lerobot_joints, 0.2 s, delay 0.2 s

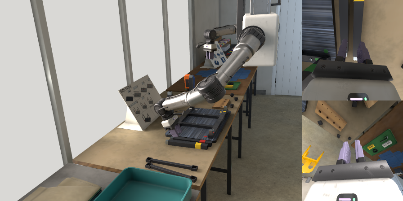R joints 58 89 -63 134 86 -87 -1, 330 -400 346, 0 0 -100, 72 -70 0, 16. L joints 41 53 -68 81 79 -87 8, 419 394 73, -40 -7 -91, 23 96 -18, 29. Torso joints 469. Base. Camera 63 1776 754, 32 -89 -32, -95 -31 -8
{"right_j1.pos": 57.9, "right_j2.pos": 88.8, "right_j3.pos": -63.1, "right_j4.pos": 133.9, "right_j5.pos": 85.7, "right_j6.pos": -86.6, "right_j7.pos": -0.7, "right_grip.pos": 17, "left_j1.pos": 41.0, "left_j2.pos": 53.0, "left_j3.pos": -67.8, "left_j4.pos": 80.6, "left_j5.pos": 78.9, "left_j6.pos": -87.3, "left_j7.pos": 8.1, "left_grip.pos": 31, "t1.pos": 469.0, "forward.pos": 0.0, "left.pos": 0.0, "turn_left.pos": 0.0}

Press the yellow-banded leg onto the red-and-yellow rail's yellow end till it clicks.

{"right_j1.pos": 57.9, "right_j2.pos": 88.8, "right_j3.pos": -63.1, "right_j4.pos": 134.0, "right_j5.pos": 85.7, "right_j6.pos": -86.5, "right_j7.pos": -0.7, "right_grip.pos": 17, "left_j1.pos": 41.2, "left_j2.pos": 52.3, "left_j3.pos": -69.4, "left_j4.pos": 80.5, "left_j5.pos": 74.5, "left_j6.pos": -90.2, "left_j7.pos": 20.8, "left_grip.pos": 31, "t1.pos": 469.0, "forward.pos": 0.0, "left.pos": 0.0, "turn_left.pos": 0.0}
